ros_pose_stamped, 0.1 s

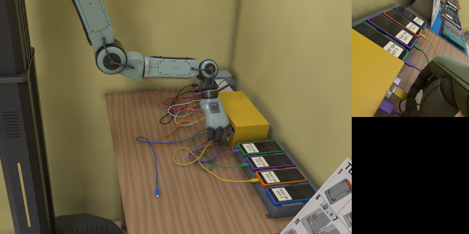R 565 -81 36, 8 11 -99, 1 -99 -11, 0, tips 22 48 129, 25 64 131, 8 54 76, -14 52 68. Base. Camera 127 -1262 830, 20 85 -49, 98 -20 5
pose: {position: {x: 0.5647, y: -0.0809, z: 0.0358}, orientation: {x: -0.998, y: -0.004, z: -0.042, w: 0.056}}
gripper: {position: 0.0000}
thumb: {thumb_x: 0.0216, thumb_y: 0.0482, thumb_z: 0.1294}
index: {index_x: 0.0250, index_y: 0.0639, index_z: 0.1314}
middle: {middle_x: 0.0082, middle_y: 0.0538, middle_z: 0.0758}
ring: {ring_x: -0.0142, ring_y: 0.0515, ring_z: 0.0678}
base: {forward: 0.0000, left: 0.0000, turn_left: 0.000}

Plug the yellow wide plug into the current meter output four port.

pose: {position: {x: 0.5659, y: -0.0791, z: 0.0388}, orientation: {x: -0.997, y: -0.012, z: -0.041, w: 0.062}}
thumb: {thumb_x: 0.0256, thumb_y: 0.0690, thumb_z: 0.1162}
index: {index_x: 0.0291, index_y: 0.0448, index_z: 0.1182}
middle: {middle_x: 0.0082, middle_y: 0.0538, middle_z: 0.0757}
ring: {ring_x: -0.0142, ring_y: 0.0516, ring_z: 0.0677}
